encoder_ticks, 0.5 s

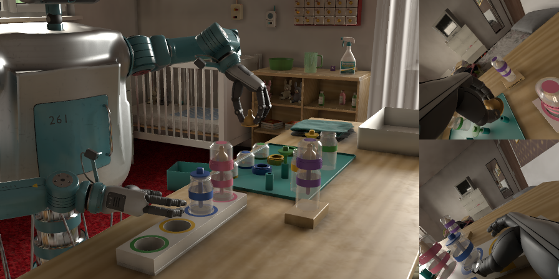R joints 42 36 -74 115 -22 -27 147, 444 50 885, 6 96 -26, 100 -6 0, 72, tips 15 3 124, 22 90 126, 5 90 125. L joints 122 86 -101 143 64 -90 79, 402 354 1014, 0 1 -100, -91 -41 0, 24, tips 15 -27 124, 21 -67 125, 4 -66 126. Torso joints 263. Base. Camera 1260 -578 1291, -71 66 -25, 68 73 -1
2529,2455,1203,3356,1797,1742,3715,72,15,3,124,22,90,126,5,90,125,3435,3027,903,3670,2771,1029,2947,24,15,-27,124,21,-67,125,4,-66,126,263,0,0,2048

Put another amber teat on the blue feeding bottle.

2529,2456,1202,3357,1797,1742,3715,73,15,2,124,22,91,126,5,90,125,3426,2673,894,3631,2815,958,3256,9,16,-38,122,21,-60,123,5,-62,124,263,0,0,2048
